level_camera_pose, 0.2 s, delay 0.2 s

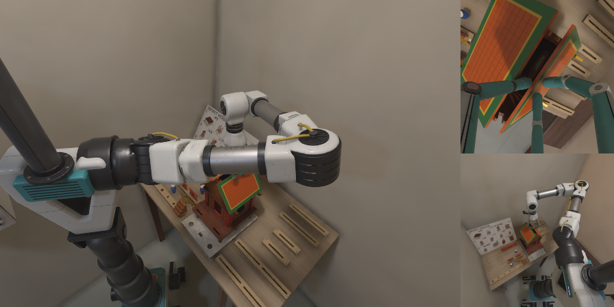R 72 699 611, 12 98 -14, 69 -18 -70, 17, tips 0 -15 200, 13 8 199, -12 7 199. Base. Camera 1037, 5 69 72, 100 -7 0
R518675403512598486569482430017t500500500i500500500m500500500 B500500500

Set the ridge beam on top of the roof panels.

R517670404512598486569482430017i499500500
